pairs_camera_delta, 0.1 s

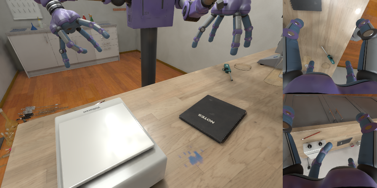R -240 -180 593, 51 82 27, 83 -38 -42, 195, tips 0 -129 169, 109 0 179, 0 126 170, -2 0 162. L 343 -218 590, 2 84 54, -100 -1 5, 195, tips 0 110 179, 110 0 179, 0 -110 179, -110 0 179. Camera 345, -2 -84 -54

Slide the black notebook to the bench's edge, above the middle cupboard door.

R: position x=+23 y=+14 z=-20 rotation rx=-3.5 ry=+8.0 rz=-6.7 middle middle_x=+0 middle_y=+0 middle_z=+0 ring ring_x=+11 ring_y=+0 ring_z=-11 | L: position x=+0 y=+0 z=+0
